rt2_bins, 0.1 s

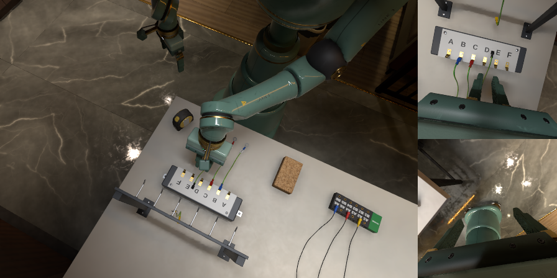R 390 -131 73, 0 0 -100, 0 -100 0, 110. L 510 279 104, 27 17 -95, 53 -85 0, 20. Base. Camera 610 431 802, -21 -29 -93, -85 53 3

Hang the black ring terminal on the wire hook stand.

0 128 128 128 128 128 128 0 111 118 122 119 142 127 208 128 128 128
